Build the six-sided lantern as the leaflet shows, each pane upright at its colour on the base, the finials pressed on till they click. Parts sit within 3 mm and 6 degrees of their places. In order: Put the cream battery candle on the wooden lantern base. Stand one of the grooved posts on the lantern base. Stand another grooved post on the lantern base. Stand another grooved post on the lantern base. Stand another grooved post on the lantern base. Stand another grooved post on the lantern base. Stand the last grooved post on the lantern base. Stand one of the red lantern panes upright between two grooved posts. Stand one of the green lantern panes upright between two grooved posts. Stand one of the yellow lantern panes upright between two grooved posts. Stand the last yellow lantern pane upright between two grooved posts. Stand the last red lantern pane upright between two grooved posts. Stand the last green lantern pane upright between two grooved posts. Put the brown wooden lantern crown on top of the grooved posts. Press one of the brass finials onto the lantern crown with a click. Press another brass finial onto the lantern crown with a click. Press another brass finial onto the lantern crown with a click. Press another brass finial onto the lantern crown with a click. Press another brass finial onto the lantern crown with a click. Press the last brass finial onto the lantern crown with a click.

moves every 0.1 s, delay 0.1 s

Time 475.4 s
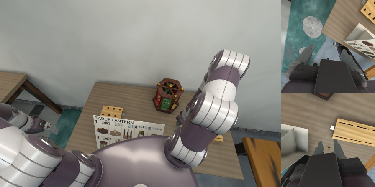C556 R568700316499600501597501525036e570571320 L382661295500600500598500520094e419549272

R508538446500500499500e554551487
R507539448e554554472 Le500501500
R508537452
R505532463
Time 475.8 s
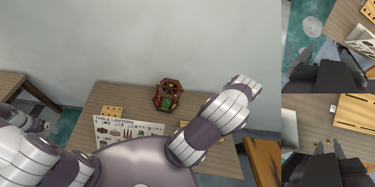C556 R571716294499600501597501526036e590591312 L382660295500600500598500521094e418549272

R503525477
R502513489
R500504497
hold
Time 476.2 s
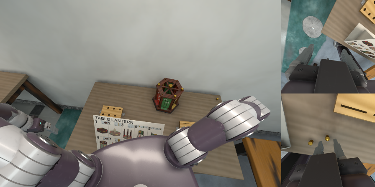C556 R572724286500600501597500526036e601605299 L382660296500600500598500521094e418549273

hold
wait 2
R501500500
hold
hold
